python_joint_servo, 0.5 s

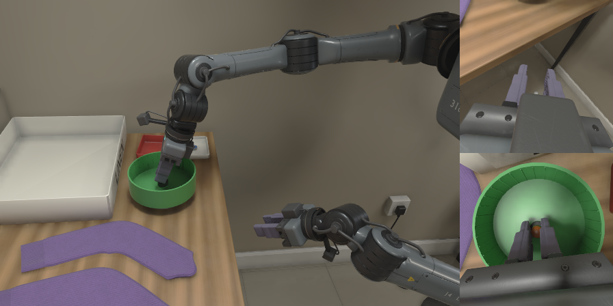R joints 78 20 -74 45 -71 -26 -67, 720 -225 64, 34 -4 -94, -11 -99 0, 17. L joints 4 6 -26 108 -34 -48 20, 490 -53 26, 56 -61 -56, -73 -68 0, 30. Torso joints 308. Base. Camera 716 547 649, -18 -81 -56, -98 18 5
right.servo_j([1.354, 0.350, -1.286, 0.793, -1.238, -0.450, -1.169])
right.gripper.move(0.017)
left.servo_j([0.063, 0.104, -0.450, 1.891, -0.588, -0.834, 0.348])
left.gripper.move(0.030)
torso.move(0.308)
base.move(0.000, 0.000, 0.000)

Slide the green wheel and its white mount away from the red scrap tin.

right.servo_j([1.286, 0.527, -1.235, 1.194, -1.359, -0.522, -0.942])
right.gripper.move(0.000)
left.servo_j([0.065, 0.104, -0.449, 1.889, -0.590, -0.835, 0.349])
